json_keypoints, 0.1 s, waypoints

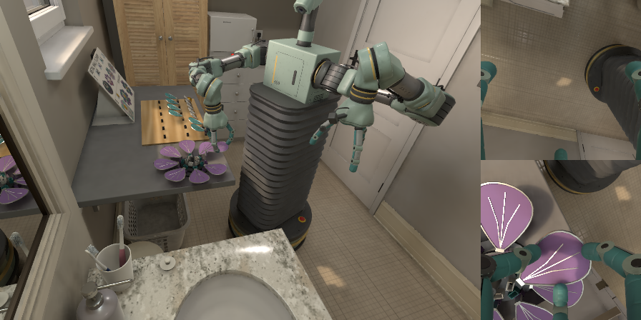R 485 50 99, -18 6 -98, -19 98 10, 52, tips 0 -33 146, 30 16 146, -31 17 146. L 373 477 276, 0 0 -100, 40 -91 0, 142, tips 0 82 147, 71 -41 147, -71 -41 147. Base. Camera 1003 750 645, -55 -60 -58, -78 62 9
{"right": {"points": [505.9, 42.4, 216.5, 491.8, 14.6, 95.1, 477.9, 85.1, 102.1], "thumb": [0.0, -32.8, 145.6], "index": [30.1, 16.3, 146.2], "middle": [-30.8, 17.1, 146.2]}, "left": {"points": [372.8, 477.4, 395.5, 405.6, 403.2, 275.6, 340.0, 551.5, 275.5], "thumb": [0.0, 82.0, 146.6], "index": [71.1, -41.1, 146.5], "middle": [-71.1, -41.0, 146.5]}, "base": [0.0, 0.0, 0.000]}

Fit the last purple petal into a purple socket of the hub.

{"right": {"points": [505.7, 43.1, 202.2, 490.5, 23.0, 81.4, 479.4, 78.9, 87.1], "thumb": [0.0, -23.6, 142.6], "index": [16.1, 8.7, 141.1], "middle": [-17.0, 9.5, 141.8]}, "left": {"points": [373.6, 477.7, 395.6, 405.6, 402.7, 275.9, 340.2, 551.1, 275.3]}, "base": [-0.6, -0.7, 0.000]}
